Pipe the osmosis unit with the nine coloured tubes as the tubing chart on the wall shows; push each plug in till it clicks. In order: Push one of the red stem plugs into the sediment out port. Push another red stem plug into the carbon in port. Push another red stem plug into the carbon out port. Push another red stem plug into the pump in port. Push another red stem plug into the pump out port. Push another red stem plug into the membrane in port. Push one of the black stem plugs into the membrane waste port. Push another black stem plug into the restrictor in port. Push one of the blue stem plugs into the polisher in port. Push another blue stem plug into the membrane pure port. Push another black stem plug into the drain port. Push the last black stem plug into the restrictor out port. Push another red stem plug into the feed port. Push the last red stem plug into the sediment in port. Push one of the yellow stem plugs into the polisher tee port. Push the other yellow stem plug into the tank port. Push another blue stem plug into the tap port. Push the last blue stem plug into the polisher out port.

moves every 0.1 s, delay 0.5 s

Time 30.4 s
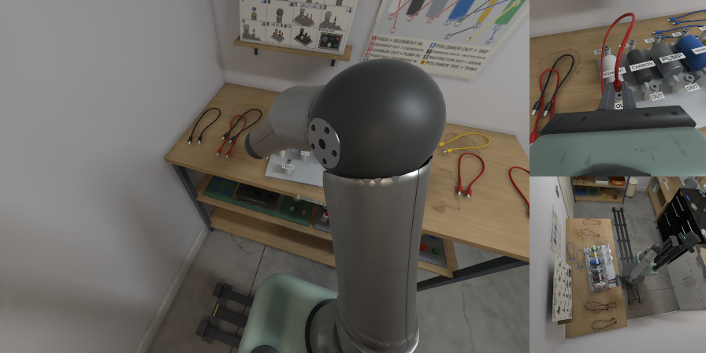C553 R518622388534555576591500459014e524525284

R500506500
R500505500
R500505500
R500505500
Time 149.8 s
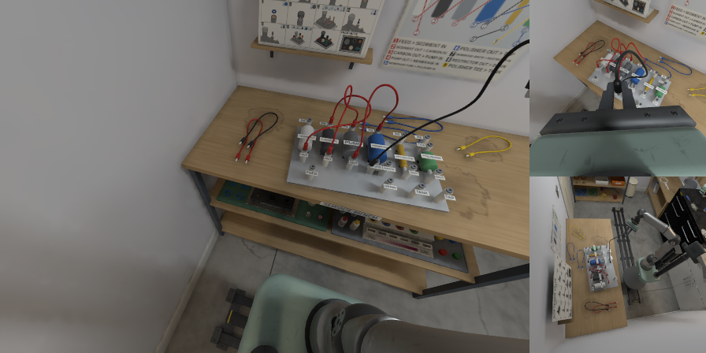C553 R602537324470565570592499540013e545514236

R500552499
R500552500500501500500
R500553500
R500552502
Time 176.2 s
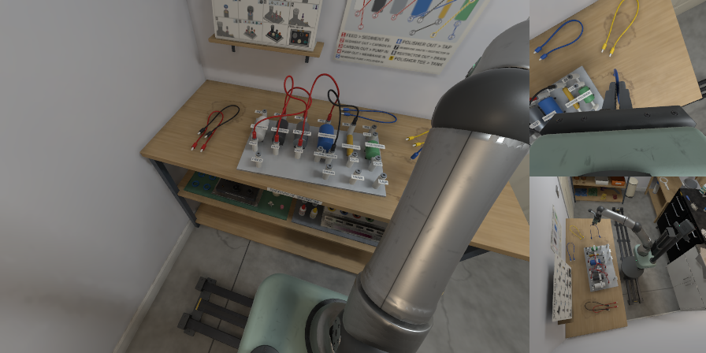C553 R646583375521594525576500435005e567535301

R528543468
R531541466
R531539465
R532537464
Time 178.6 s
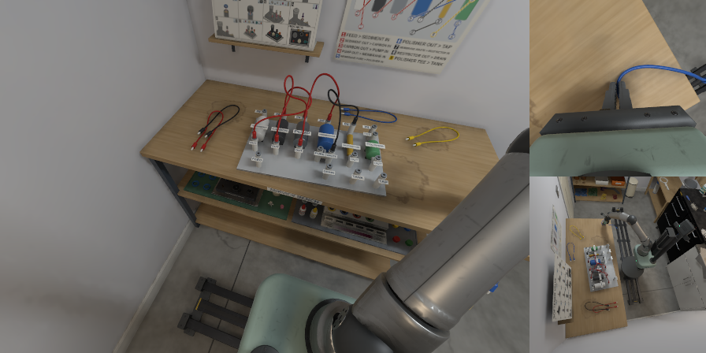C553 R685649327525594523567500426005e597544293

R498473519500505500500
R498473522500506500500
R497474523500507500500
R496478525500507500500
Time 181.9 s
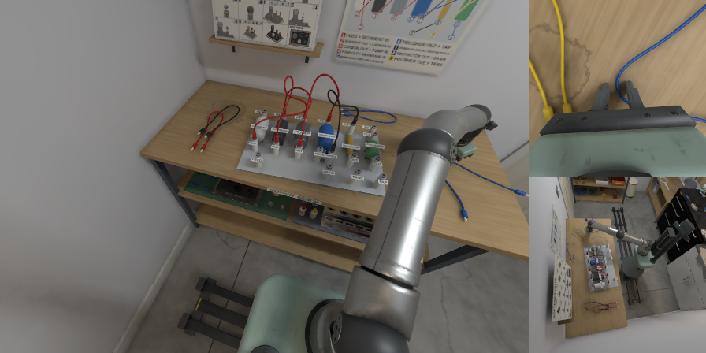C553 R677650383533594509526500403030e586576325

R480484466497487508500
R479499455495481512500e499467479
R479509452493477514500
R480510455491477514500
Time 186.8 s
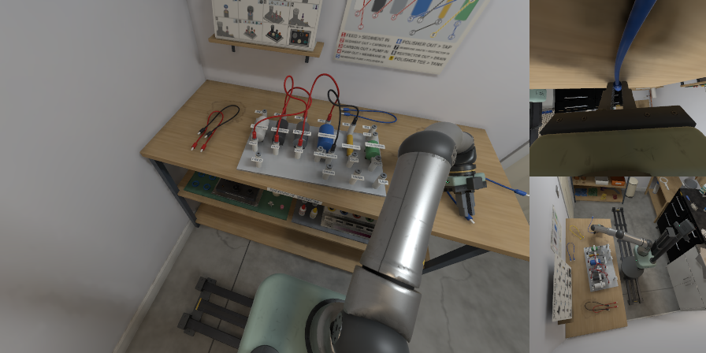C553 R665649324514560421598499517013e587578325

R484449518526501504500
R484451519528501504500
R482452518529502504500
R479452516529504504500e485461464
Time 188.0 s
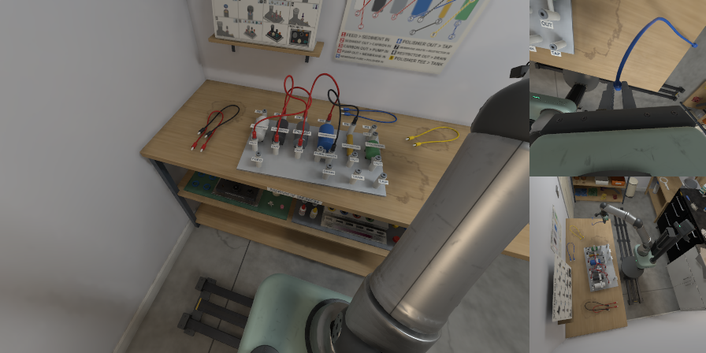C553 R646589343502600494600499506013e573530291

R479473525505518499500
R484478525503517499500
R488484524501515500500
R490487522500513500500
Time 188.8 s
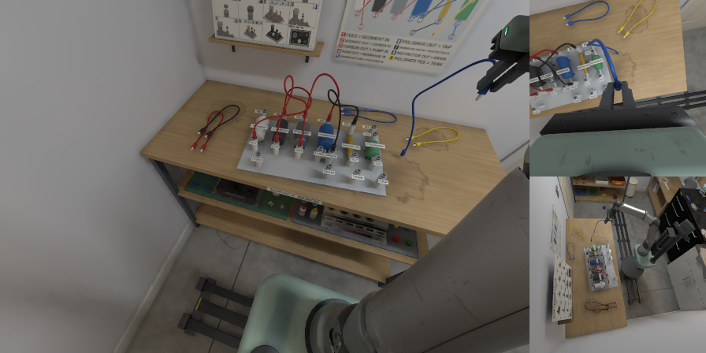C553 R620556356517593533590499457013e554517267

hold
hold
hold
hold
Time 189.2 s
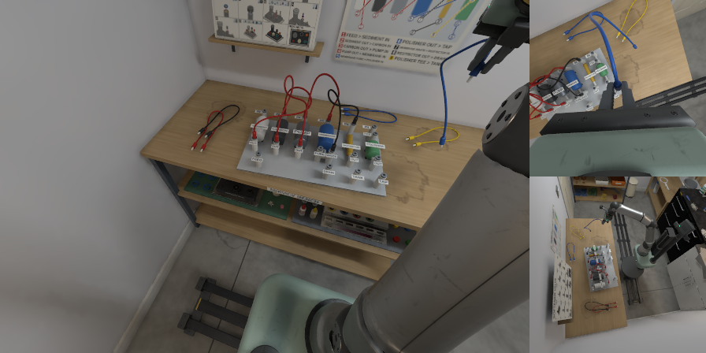C553 R617552364521594529582499442013e554519275

hold
hold
hold
hold
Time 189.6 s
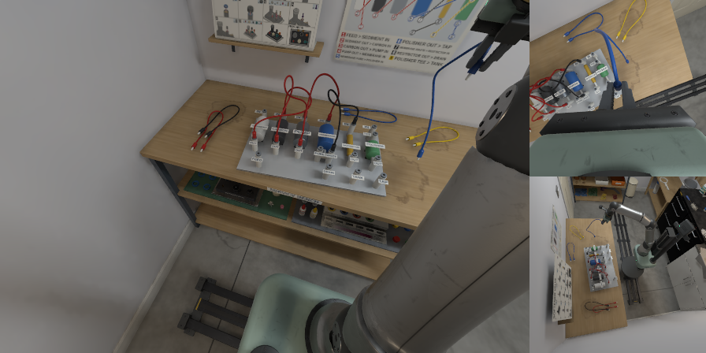C553 R616551365521594528581499442013e555519276

hold
hold
hold
hold
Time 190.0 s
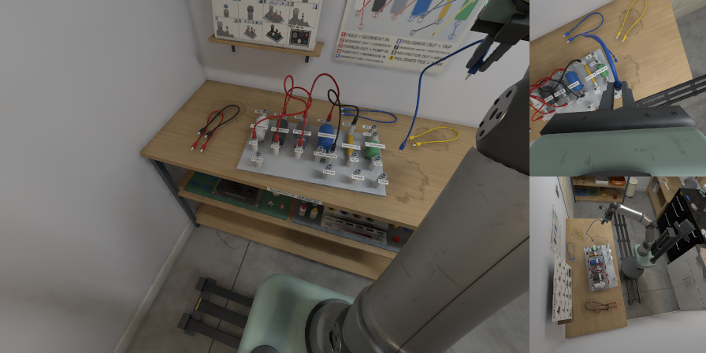C553 R616551365521594528581499442013e555519276

hold
hold
hold
hold
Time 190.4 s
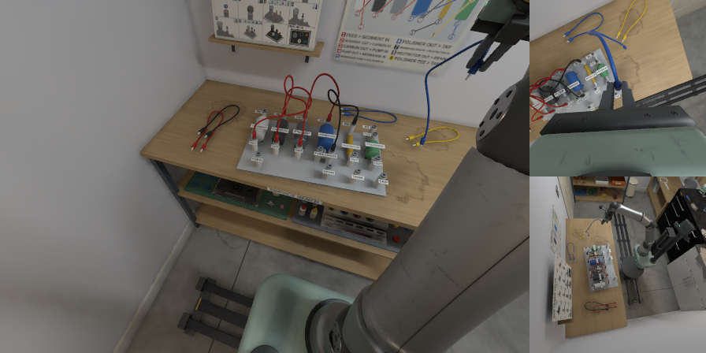C553 R616551365521594528581499442013e555519276

hold
hold
R495514500
R490529501
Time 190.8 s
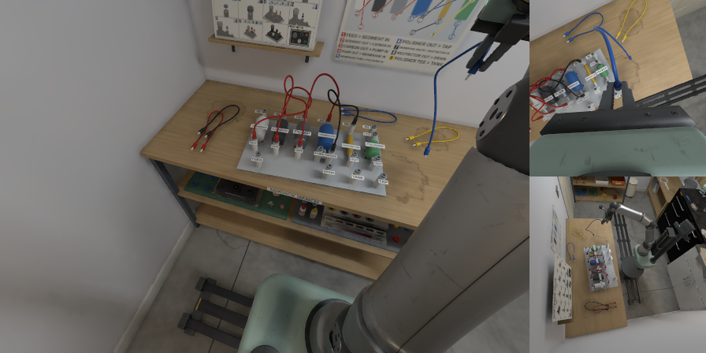C553 R616551365521594528581499442013e555519276

R488539501
R489546501501501500500
R489551500
R489552501
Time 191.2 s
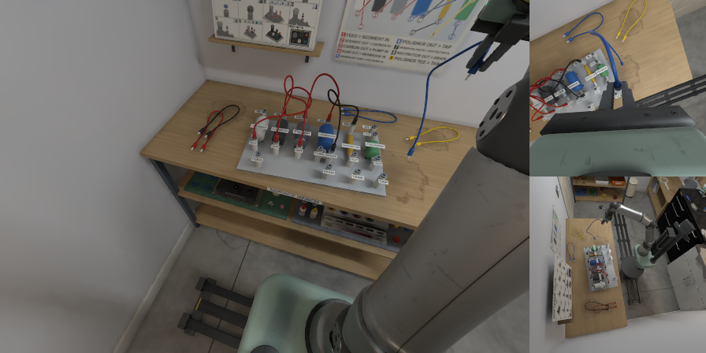C553 R616551365521594528581499442013e555519276

R494552502501499499500
R498551505
R500549513504500497500
R501546522506500495500
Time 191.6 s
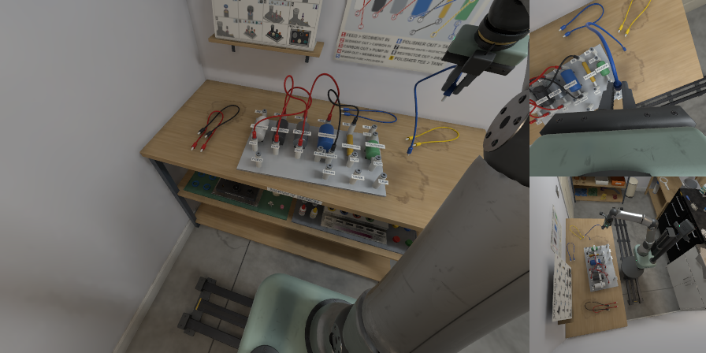C553 R612568365522593529581499441013e552518271

R501538531508500494500
R502531540510500494500
R502521547510500493500e494515535
R503512550510500493500e493518537
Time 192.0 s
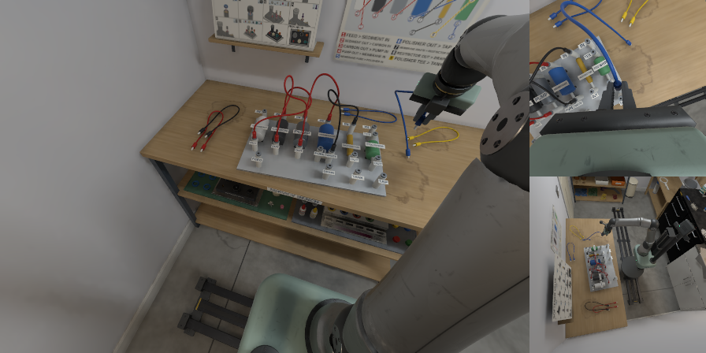C553 R609591366522593530581499442013e551518272

R502507551509500494500
R503506548507500495500
R501508541506500496500
R501510533505500497500
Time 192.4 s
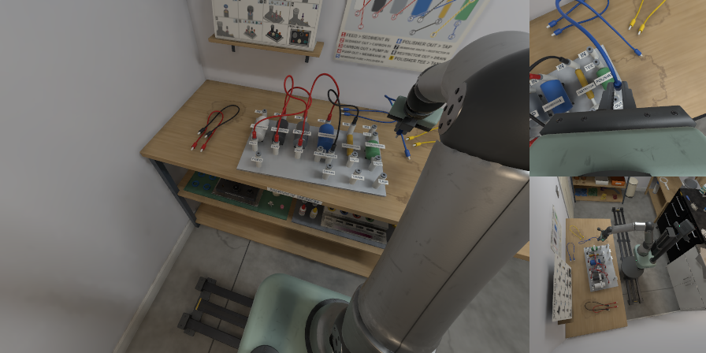C553 R610608379529587540581499442013e551522283

R501511524
R501511517
R501506508
hold
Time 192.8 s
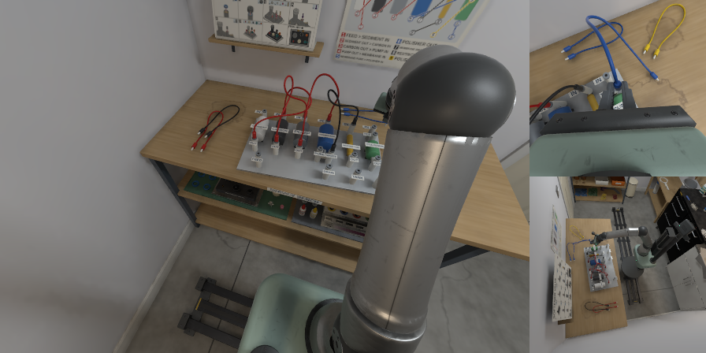C553 R611613401537579550581499441013e549531299

hold
hold
hold
hold
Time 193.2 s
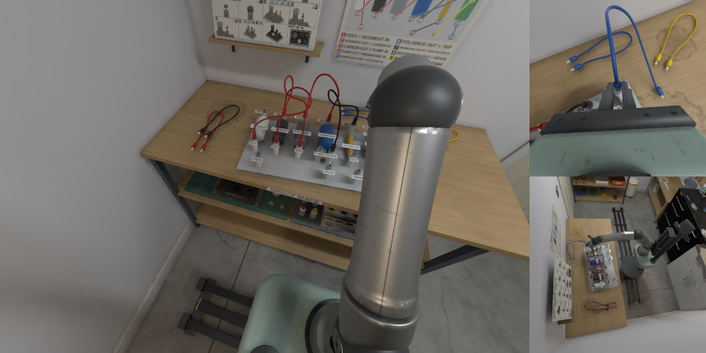C553 R611618412539576553581500441013e549538308

R500500501
hold
hold
hold
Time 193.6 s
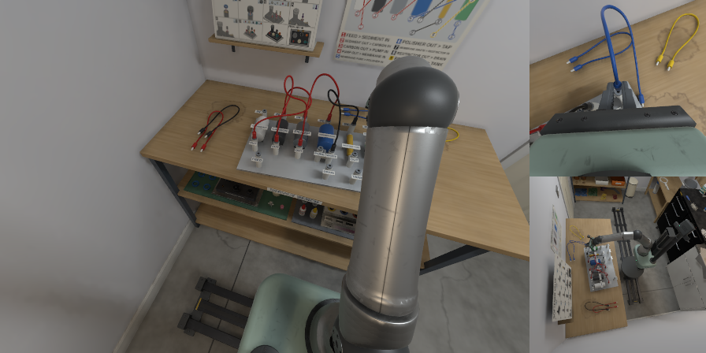C553 R611619412539576553581500441013e549538308

hold
hold
hold
hold
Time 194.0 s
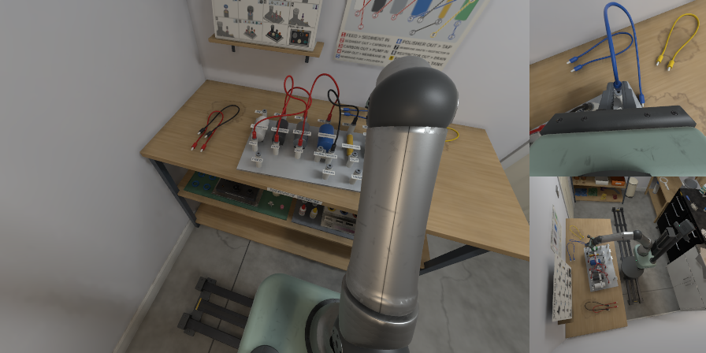C553 R611619412539576553581500441013e549538308

hold
hold
hold
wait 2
R500501500
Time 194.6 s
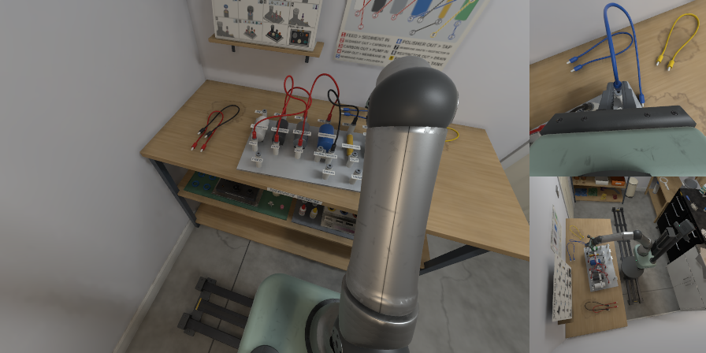C553 R611619412539576553581500441013e549538308

R500503499501500499500
R499504499
R499504500501500499500
R500505500501500499500
R500505499501500499500
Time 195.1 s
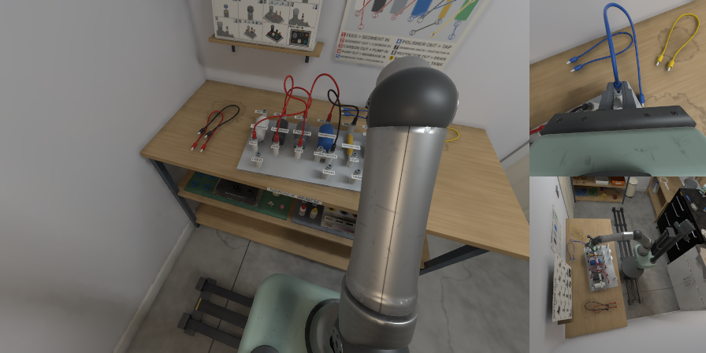C553 R611619412539576553581500441013e549538308

R499504499
R499504500502500500500
R500505500
R500505500
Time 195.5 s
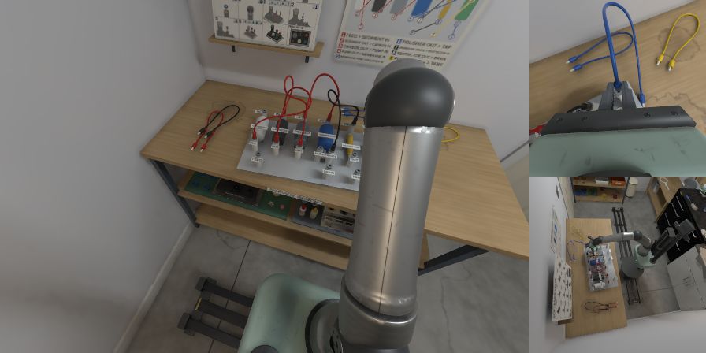C553 R611620412540574554581499441013e548538309

R500505500
R500505500500500499500
R500505500
R500505500
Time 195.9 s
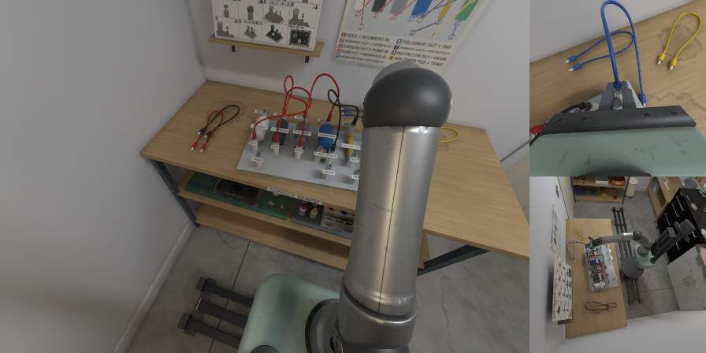C553 R611623412540573556581500441013e548539309

R500505500
R500506500
R500507500
R500508500
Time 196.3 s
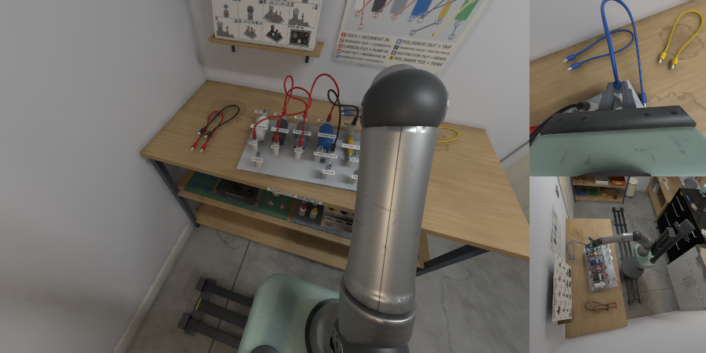C553 R611625412540573556581500441013e548539310

R500508500
R500508499
R500510500
R500512500
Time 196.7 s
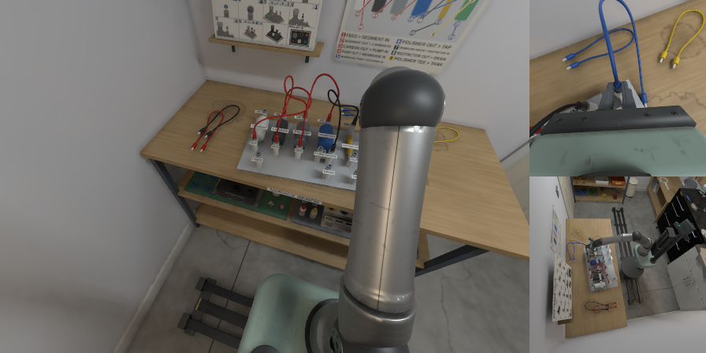C553 R611626412541572556581500441013e548540311

R500512499
R500511499
hold
R500506499
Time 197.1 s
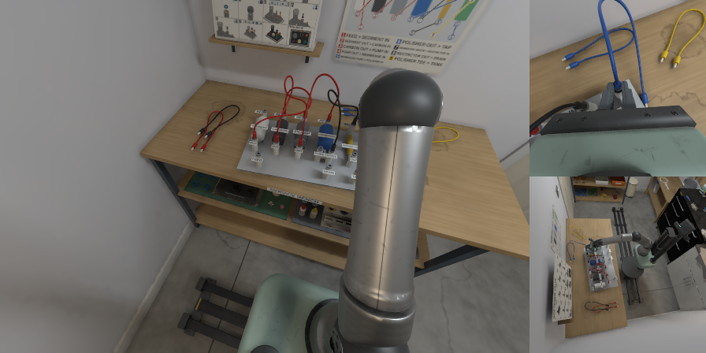C553 R611628412541571557581500441013e548541311

R500504499
R500502499
R500500499
hold
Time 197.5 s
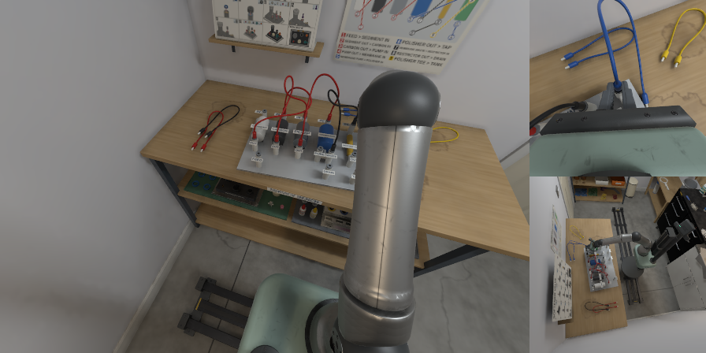C553 R611629413541571557581500441013e548541312

hold
R500499499499500501514
hold
R500499499500500500500
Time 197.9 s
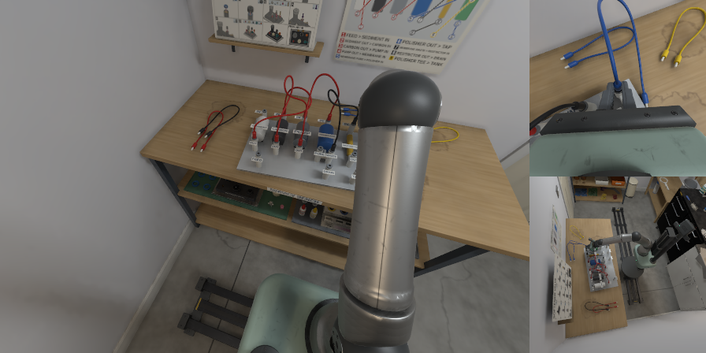C553 R611629412541572556581500441013e548541312

hold
R497495497500500500497
R493485491
R489473484499499500500
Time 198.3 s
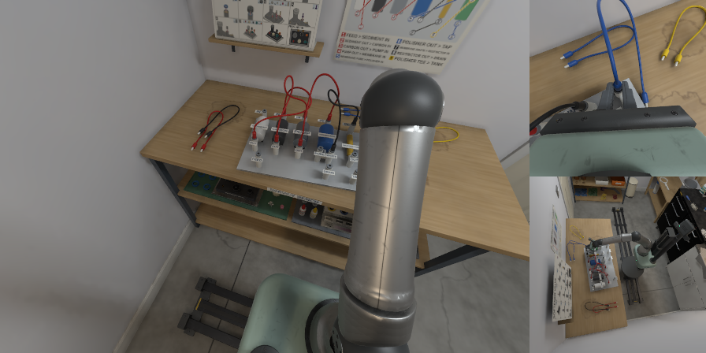C553 R611629412540573555581500441027e548541311

R486464480498498501500
R489457481494495504500
R495451486489490507500
R502446491486487508500
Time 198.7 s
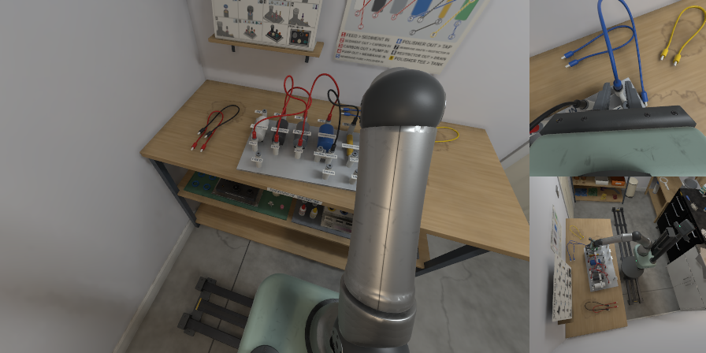C553 R610627411540573556581500441024e548540310

R505445494484485509500
R512448496485485508500
R524453498490487505500
R535468501496491502500
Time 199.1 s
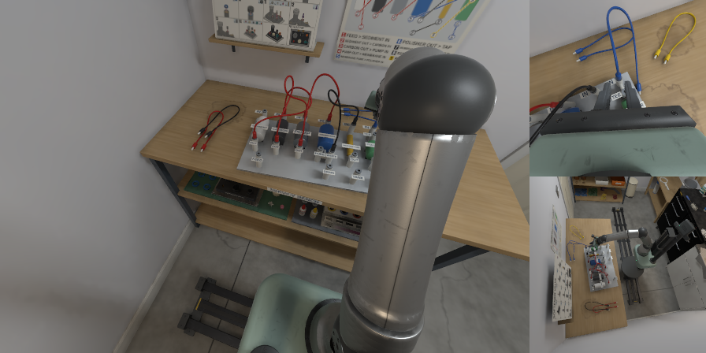C553 R605610403534578553584500446024e547530299

R542493504501494500500
R538520504503496499500
R524542502501495500500
R510554501498495501500
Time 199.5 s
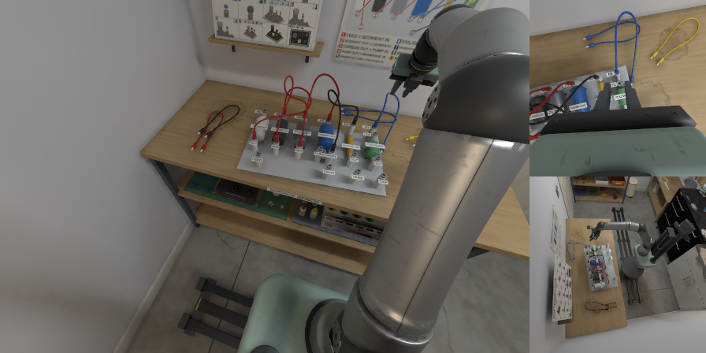C553 R609587400515590540594500465024e558529295

R503558500497495501500
R499558499496495501500e504512512
R499557500496495500500
R498554503496495500500
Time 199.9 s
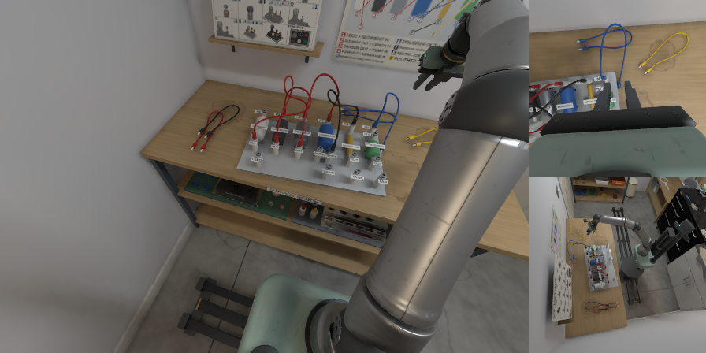C553 R624587401511590542597500474024e569535300

R499549503497496501500
R500543504498497501500
R500537505499498500500
R500529505
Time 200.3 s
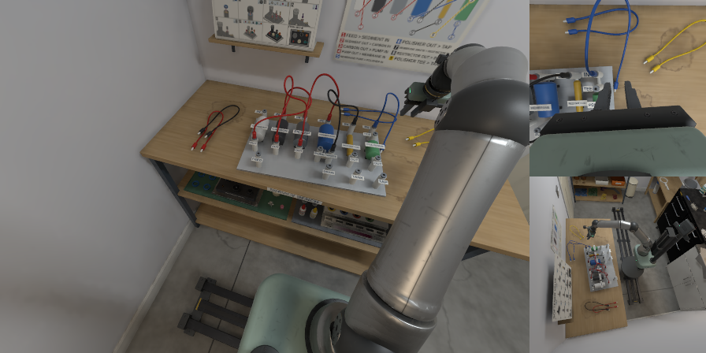C553 R626613401506593537598501482024e573540304

R500522505
R500513504
R500505502
R500501500499500500500
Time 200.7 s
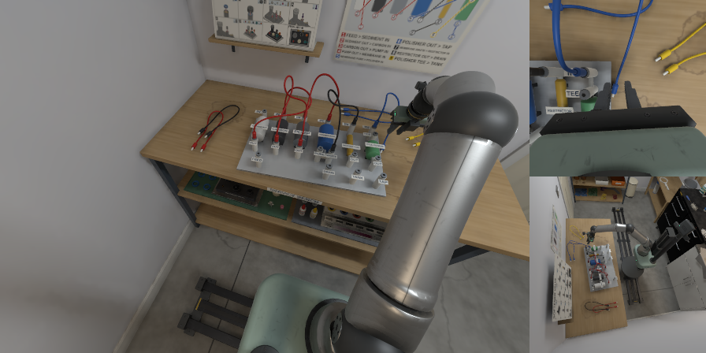C553 R625634403503594534599501488024e577547311

R500500500
hold
hold
R500501501
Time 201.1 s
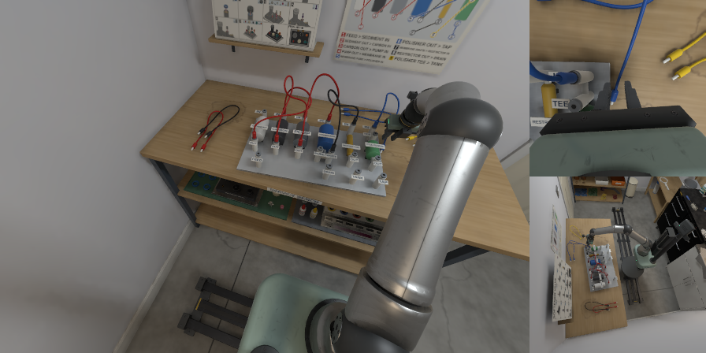C553 R625642405504594534599501488024e579552314

R500503501
R500504502
R500504502501500500500
R500504502
R500504501
